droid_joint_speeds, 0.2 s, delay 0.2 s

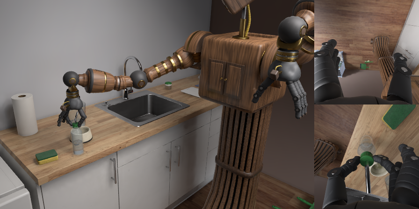R joints 58 25 41 13 -101 39, 685 -498 1082, 1 0 -100, 54 -84 1, 25, tips 0 -22 144, 23 78 145, 0 21 145, -23 79 144. L joints -2 147 114 -36 67 -76, 432 374 1374, 0 -1 -100, 0 -100 1, 126, tips 0 76 145, 23 -74 147, 0 -74 147, -23 -74 147. Torso joints 905. Camera 1288 692 1697, -65 -66 -37, -71 70 2

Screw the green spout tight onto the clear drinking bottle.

[-0.01, 0.00, 0.02, 0.01, 0.00, 1.27, 0.92, 0.000, 0.000, 0.000, 0.000, 0.000, 0.000, 0.000, 0.000, 0.000, 0.000, 0.000, 0.000, 0.03, -0.02, 0.01, -0.02, 0.02, 0.02, 0.00, 0.000, 0.000, 0.000, 0.000, 0.000, 0.000, 0.000, 0.000, 0.000, 0.000, 0.000, 0.000, 0.000]
